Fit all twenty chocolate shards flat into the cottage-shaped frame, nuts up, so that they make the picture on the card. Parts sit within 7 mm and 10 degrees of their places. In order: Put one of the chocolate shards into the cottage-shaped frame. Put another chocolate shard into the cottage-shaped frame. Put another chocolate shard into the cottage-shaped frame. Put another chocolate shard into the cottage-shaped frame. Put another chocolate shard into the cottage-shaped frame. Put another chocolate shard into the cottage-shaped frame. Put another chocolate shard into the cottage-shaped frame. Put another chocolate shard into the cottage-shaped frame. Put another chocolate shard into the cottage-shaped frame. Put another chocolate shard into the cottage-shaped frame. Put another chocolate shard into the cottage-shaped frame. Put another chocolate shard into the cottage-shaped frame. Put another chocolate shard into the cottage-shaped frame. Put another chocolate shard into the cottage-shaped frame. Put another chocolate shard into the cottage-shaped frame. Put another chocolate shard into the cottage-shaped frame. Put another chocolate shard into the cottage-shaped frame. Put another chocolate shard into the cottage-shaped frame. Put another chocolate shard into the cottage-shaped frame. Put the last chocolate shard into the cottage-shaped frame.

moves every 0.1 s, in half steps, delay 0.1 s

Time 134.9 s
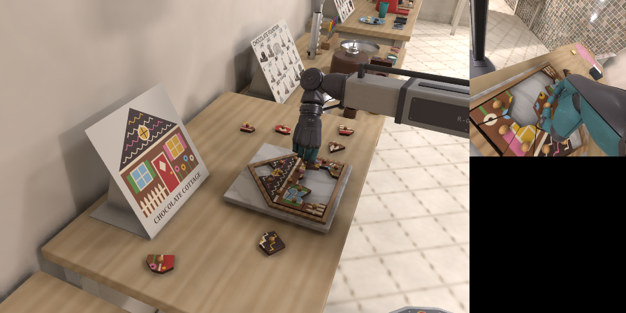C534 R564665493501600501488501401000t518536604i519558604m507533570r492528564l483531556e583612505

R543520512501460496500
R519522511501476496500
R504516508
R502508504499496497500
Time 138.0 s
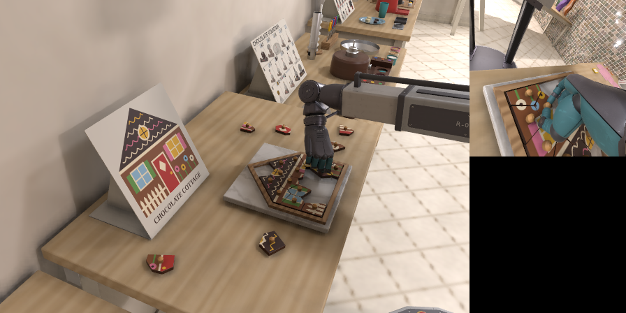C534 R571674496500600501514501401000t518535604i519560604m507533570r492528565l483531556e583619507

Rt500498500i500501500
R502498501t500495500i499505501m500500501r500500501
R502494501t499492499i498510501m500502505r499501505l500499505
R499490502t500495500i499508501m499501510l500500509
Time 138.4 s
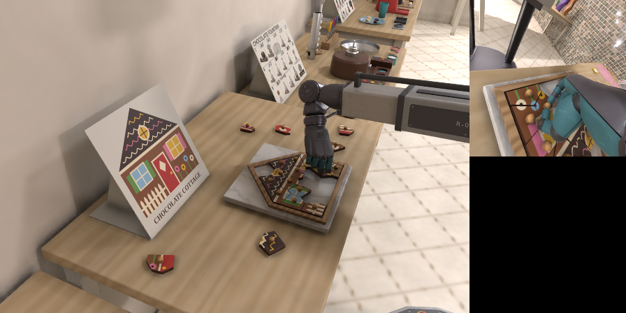C534 R571674496500600501514501401000t518532604i519562604m507533570r492528565l483531556e583619507

R501488503i500503500m499502512l500501510
R501478506500504500500r500502505l500501507
R507470512500510500500m500502504r500502505l500501504
R512470528500526500500m500501503r500501503
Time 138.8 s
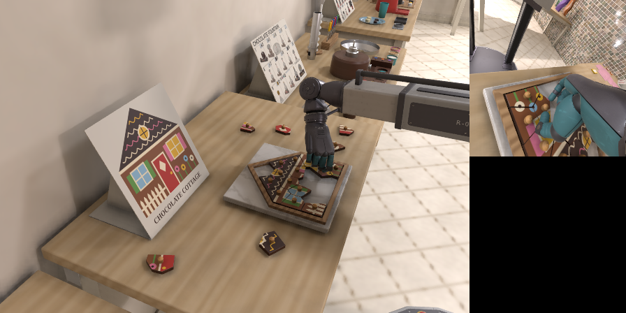C534 R572671496500600501513501401010t518527604i518569605m506535583r492530572l482531565e583617507

R522478546500542500500m500501503r500501503l500501502
R529486564497558501500l500501502
R534494571497570501500l500501502
R536500575499576502500l500500503
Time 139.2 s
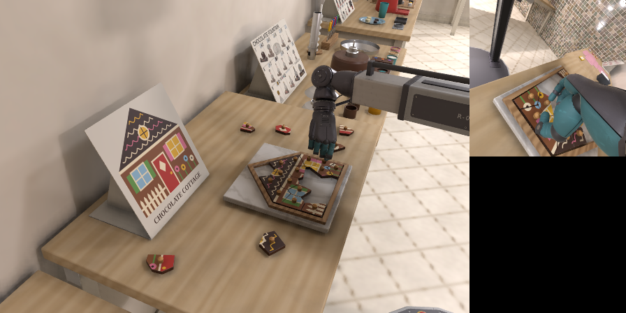C534 R576666504501600501485501401010t518527604i518569605m506536586r492532577l482532568e594613515

R536500578500576500500l500500501
R538500579500576500500l500500501
R536502578502576501500
R536506575502574501500
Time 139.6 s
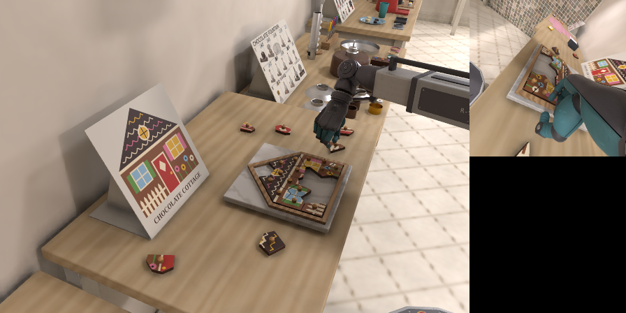C534 R583666520501600499435500424010t518527604i518569605m506536586r492532578l482532570e613613525

R534510574502572501500
R529518564502562501500
R524528550502550501500
R514532533503532499500
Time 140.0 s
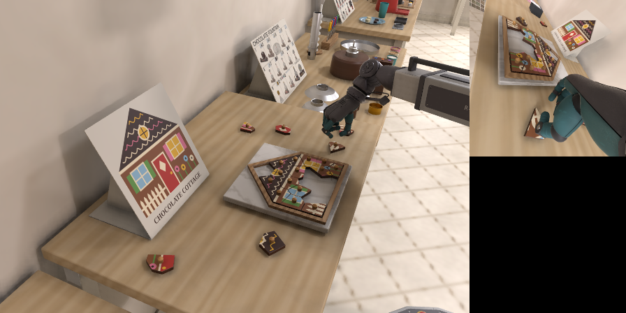C534 R590668535499600499406499465010t518527604i518569605m506536586r492532578l482532570e627615527

R506530519503518499500
R503518507
R502508501
hold
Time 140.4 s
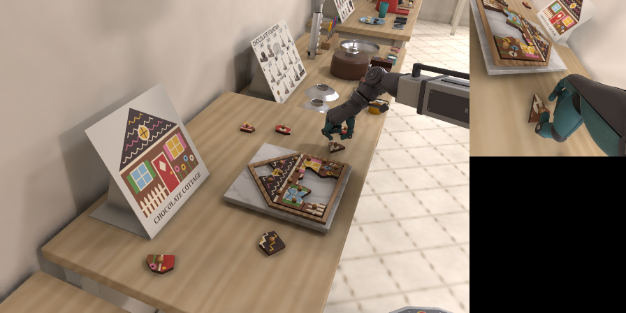C534 R592673540499600499402499481010t518527604i518569605m506536586r492532578l482532570e631619527

hold
hold
R499500502
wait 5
R498502499
hold
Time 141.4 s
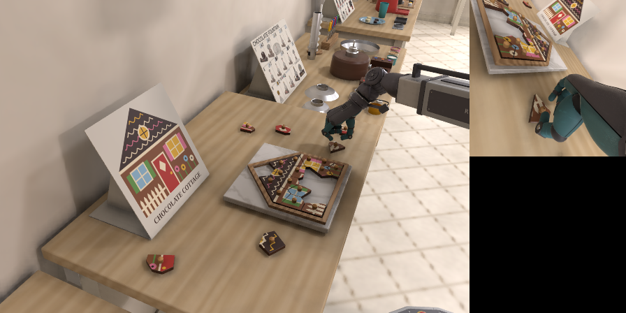C534 R592673539499600500402499480010t518527604i518569605m506536586r492532578l482532570e631619527

hold
hold
R501510503498500499500t500503500i500497500
R501518503t500505500i500495500
R501524503
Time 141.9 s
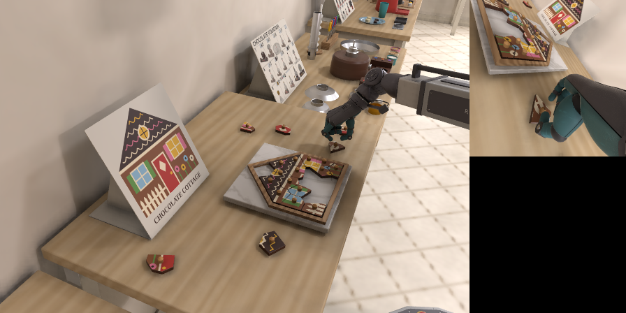C534 R592674539500600500402499480009t518528604i518568605m506536586r492532578l482532570e631620527

R501522503i501495499
R501518503501500498500i501495499
R499510502t500502500i501495499
Rt500503500i501495499
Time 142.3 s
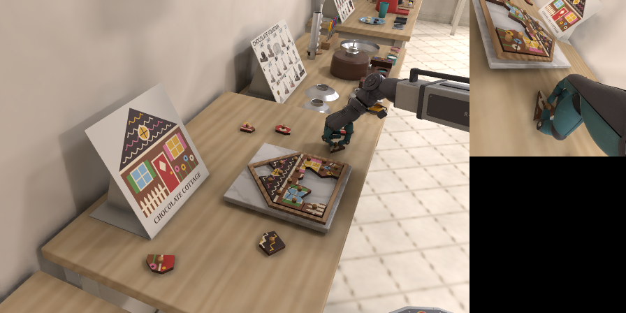C534 R593679539500600499402500480002t518532604i519561604m506536586r492532578l482532570e630623528

Rt500503500i501496499
Rt500500499i500499499
Rt500502498i500497498m500499499r500499498l501500499
R501498503t500504497i500495497m500498496r500499496l501499496
R501492503l502499496
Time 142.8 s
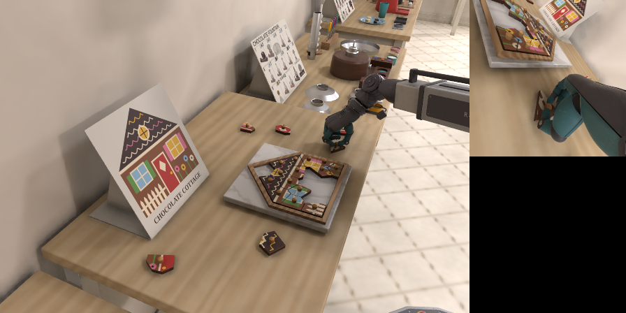C534 R592679539500600500402500480000t518534604i519558604m506536586r492532577l482532570e630623527

R500480500t500505498i501494497m500498496r500499496l502499496
R496466495500496500500m500498496r500499496l502500496
R491450482500488500500m500499496r500499496l501499496
R483442462498476499500m500499496r500499496l501499496
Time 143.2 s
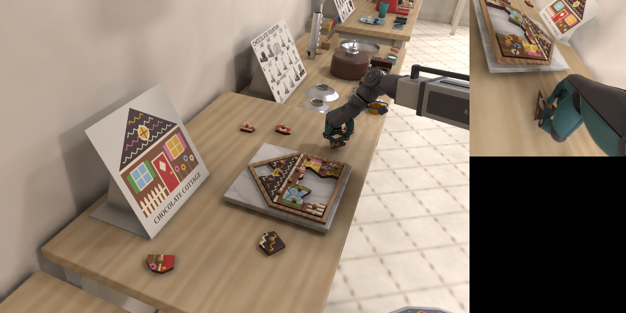C534 R592674539500600500402500478000t518536604i519558604m506533580r492530572l484531563e630620527

R470450431498458499500m500499496r500499496l500499496
R457466403497440501500m500499496r500499496
R451484387497430501500m500499496r500499496
R449496383498426499500m500500496r500500496l500501499
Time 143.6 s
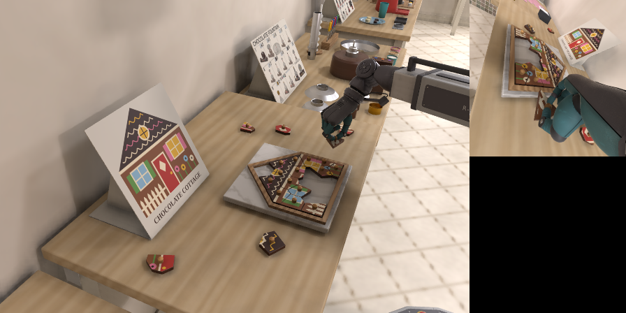C534 R585664522501600500415501447000t518536604i519558604m507532575r492529568l483530559e622612521

R450500381498426499500
R449500380497426501500
R449500380496426499500m500500497r499500497l501500499
R447502382497426498500
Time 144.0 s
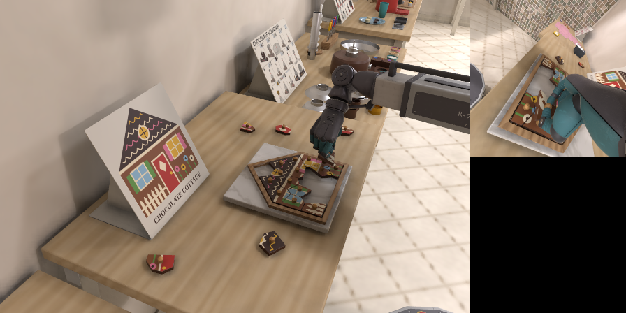C534 R575664497501600501454501411000t518536604i519558604m507532572r492529565l483531557e604611508

R449502383498428499500
R451502387497430501500
R457508400497438501500
R465516420498450499500
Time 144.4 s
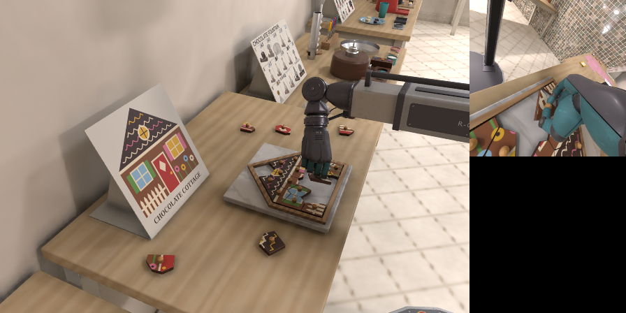C534 R565664476502600502497502400000t518536604i519558604m507532570r492529564l483530556e583611490

R477522448498468499500
R488524475497484501500
R496516492497494501500
hold
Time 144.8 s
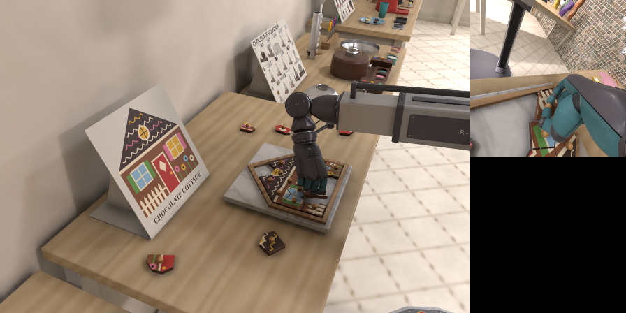C534 R560669463502600502524501403000t518536604i519558604m507532570r492529564l483530556e572615479

hold
hold
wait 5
R503506502
R508510503502500501500
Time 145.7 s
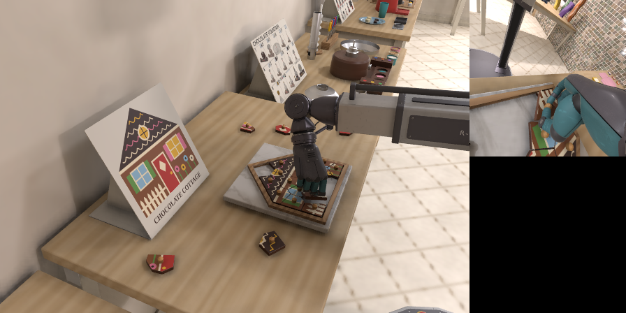C534 R560669463502600501524501403000t518536604i519558604m507532570r492529564l483530556e572615479

R506510502
R502508501
R499510502
R501510503
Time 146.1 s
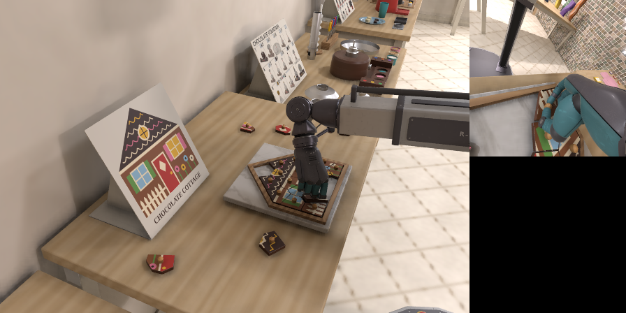C534 R561671463501600502524502403000t518536604i519558604m507532570r492529564l483530556e573617478

R499508502
R499508502
R499506502
R499504502
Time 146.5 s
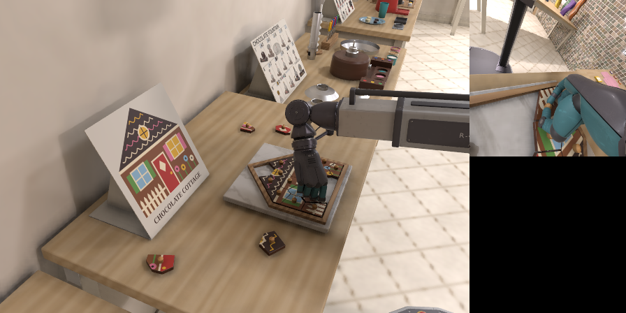C534 R561674463501600502524502403000t518536604i519558604m507532570r492529564l483530556e572619478

hold
hold
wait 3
R501500503t500502499i500497499r500500499l500500501
R501502503t499500500i500501500r500500499l499500500
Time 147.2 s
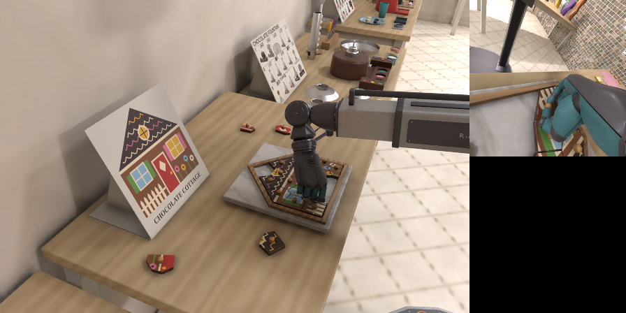C534 R560674463501600502524502403000t518536604i519558604m507532570r492529564l483530556e572619478

Rt500499500r499500500l501500500
Rr499500500l501500500
Rt500498500i500501500r500500501
R499500502t500498500r501500500
R499498502t500494500i499505501m500500501l500500501
R501496503t500492501i498510502m500500503r500500503l500500505
R501492503t500495501m500502510r499501510l500499507
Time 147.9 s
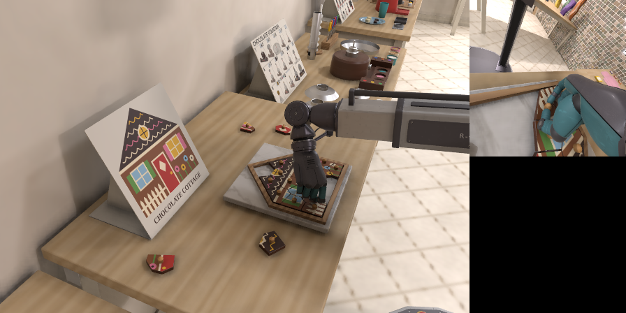C534 R560674463501600502524502403000t517532604i519561604m507532570r492529565l483530556e572619478

R501486503t500498499i499507501l500501507
R498476499t500500499i500501500m500503509l500501505
R491466492i500499500m500501504r500502505l500502507
R473468469i500498500m500501503l500502506
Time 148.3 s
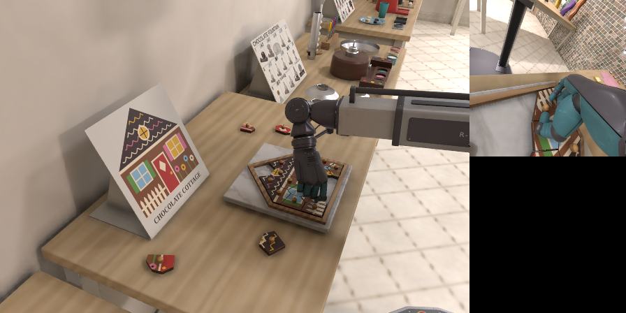C534 R560671463501600502524502403011t518527604i517571606m507534580r491530574l482531564e572617478

R452476446497502501500m500501503l500501505
R434486423
R424496409497504501500m499501503
R418502403m499501503
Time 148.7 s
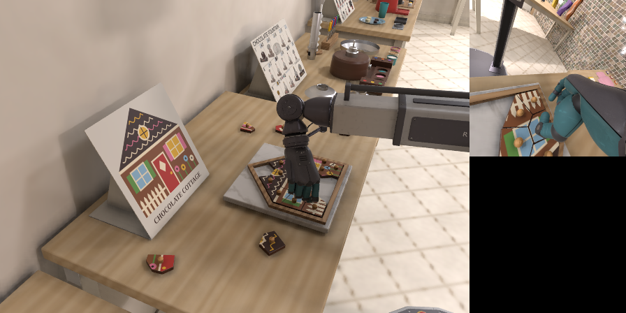C534 R551666452501600502523501403011t517527604i517569606m507535584r492531578l482532570e564613470

R421506407498504503500
R431516419
R448526438496502502500
R468532461
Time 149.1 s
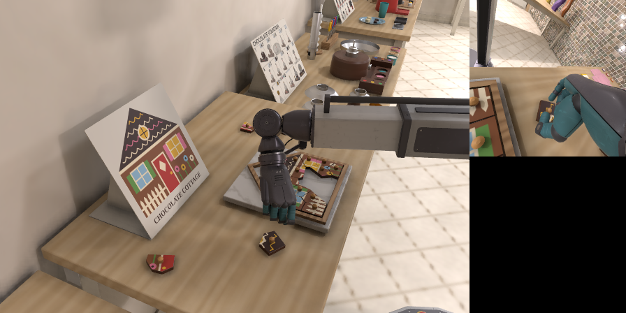C534 R535667433501600501521501402011t517527604i517569606m506536586r492531578l482532570e550614454

R484530482
R495518497
R499508502
hold
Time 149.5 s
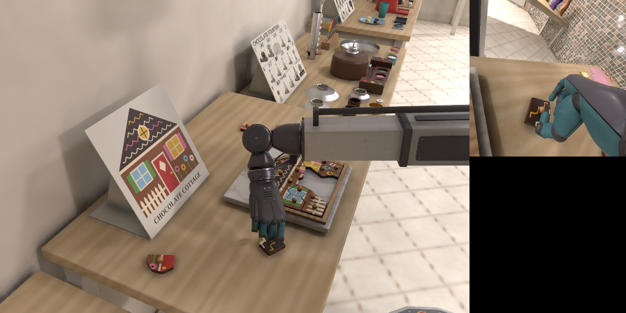C534 R530673427501600500521500402011t517527604i517569606m506536586r492531578l482532570e545619450

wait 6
R501498503
hold
R501498503
hold
hold
R501510503t500503500i501496499
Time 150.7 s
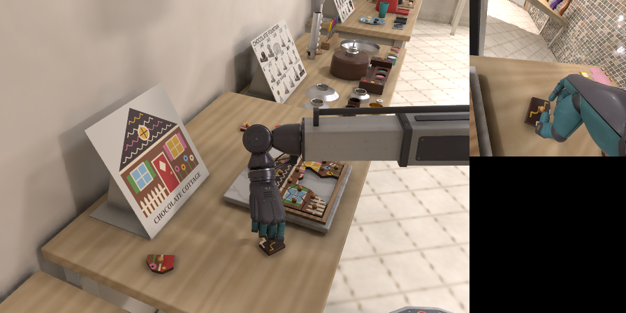C534 R530673427500600500521500402011t517527604i517569606m506536586r492531578l482532570e545619450

R501520503t500505500i501495499
R499524502i501495499
R499524502i500495499
R501518503i500495499
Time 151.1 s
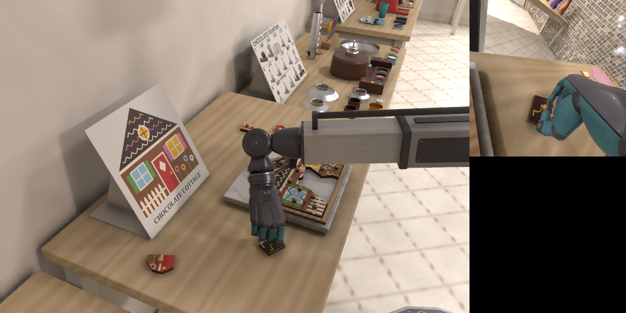C534 R530676427500600500520500402005t517531604i518565605m506536587r492531578l482532570e545622450

R501510503t500502500i500495499
Rt500503500i501496499
Rt500503500i501496499
Ri500500501
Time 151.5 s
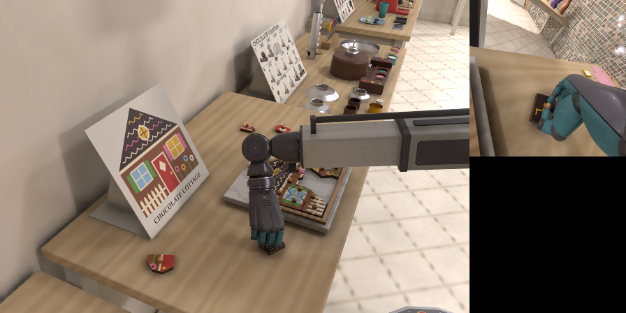C534 R530679427500600500520500402000t517534604i519559604m506536587r492531578l482532570e545624450

Rt500501499i500498499m500500499r500500498l500500499
R501496503t501503497i501496497m501498496r500499496l501500497
R501492503t501504497i501495497l502499496
R501478503499502502500t500505498i501494497m500498496r500499496l502499496
R501466506499506502500m500498496r500499496l501499496
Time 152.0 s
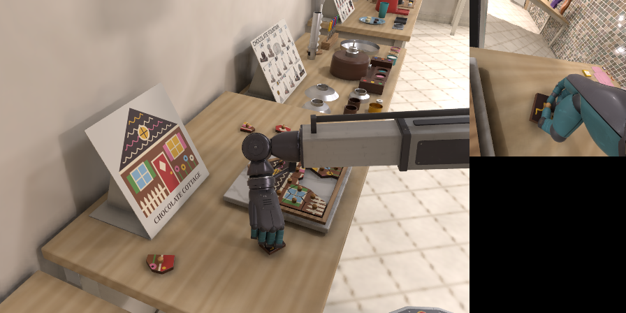C534 R530678427500600500521500402000t518535603i519558603m507535584r492531576l483531567e545624450

R502450516500520500500i501494497m500498496r500499496l501499496
R500440529500536500500m500499496r500499496l501499496
R502448543500556500500m500499496r500499496l501500496
R503466553500570500500m500499496r500499496
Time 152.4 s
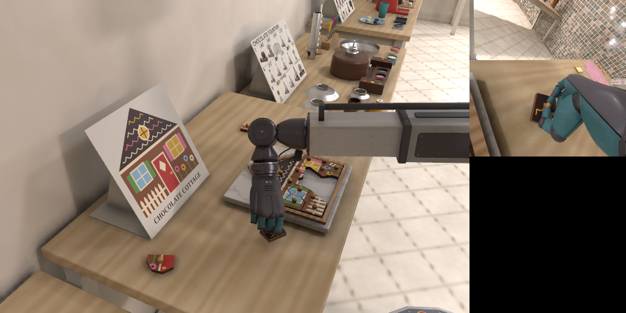C534 R530670429500600500511500401000t518536604i519558604m507533579r492530572l484530563e549616453

R502486557500578500500m500499496r500499496
R501496559500580500500t501504497m500500496r500499496l500500498
R501500559500580500500
R500500560500580500500
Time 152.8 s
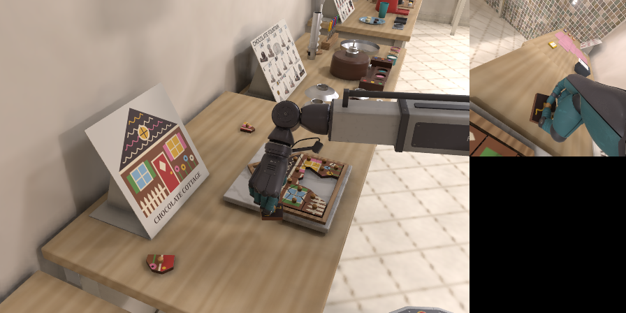C534 R530664441500600500454500411000t518536604i519558604m507532574r492528567l484530558e564612461

R501500559500580500500t500504497m500500497r500500497l500501500
R503502560500580500500
R503502560500580500500
R501500559500580500500
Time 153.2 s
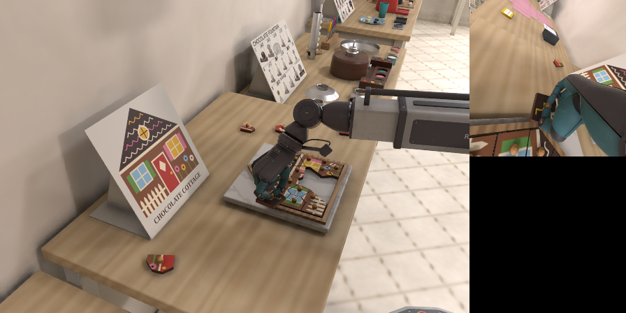C534 R531664453501600499413500450000t518536604i519558604m507532570r492528565l483531557e576612464

R501500559503580499500
R501500559503580499500
R501500559503580499500
R501502559501580498500
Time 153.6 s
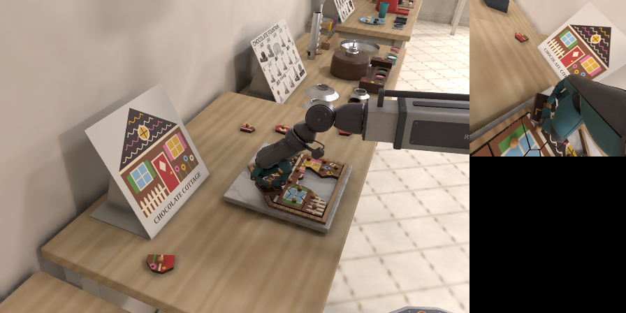C534 R531664465501600498400501506000t518536604i519558604m507532570r492528565l483531557e582611461

R501502559501580498500
R500500560503582499500
R500500560503582499500
R500500560503580499500
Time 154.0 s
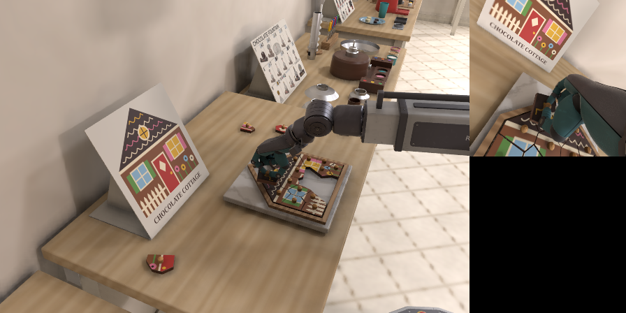C534 R531664477500600497420502560000t518536604i519558604m507532570r492528565l483531557e580611459

R501502559501580498500
R501506556501578498500
R499510550501568498500
R501516542501556498500
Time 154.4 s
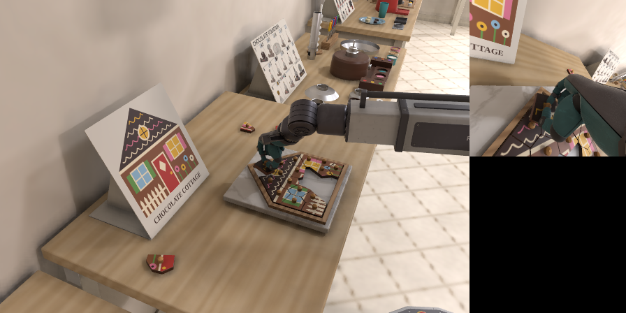C534 R531665489498600497465502594000t518536604i519558604m507532570r492528565l483531557e570611460

R501522530501540498500
R499524519502524497500
R499516509501510498500
hold
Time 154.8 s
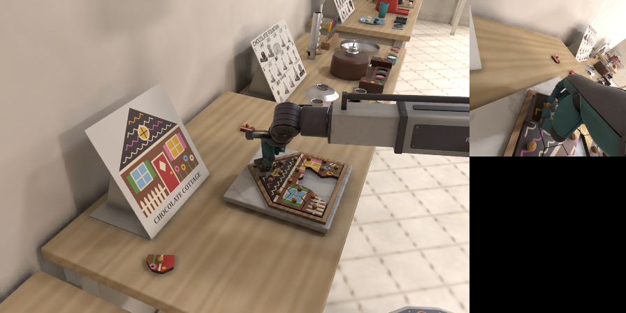C534 R531668495497600498494502600000t518536604i519558604m507532570r492528565l483531557e562615462

hold
hold
R501500503
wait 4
R501502503501504498500
R501506503502506497500
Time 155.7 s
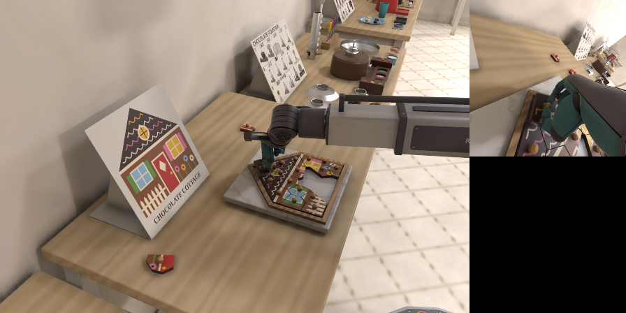C534 R531670496498600498496502600000t518536604i519558604m507532570r492528565l483531557e561616463

R499510502502504497500
R502510501
R502510501
R501510503
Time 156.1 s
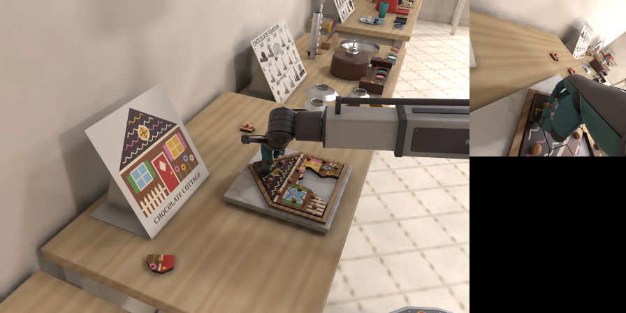C534 R531671496500600500499500600000t518536604i519558604m507532570r492528565l483531557e560617462

R501508503
R501506503
R502506501
hold
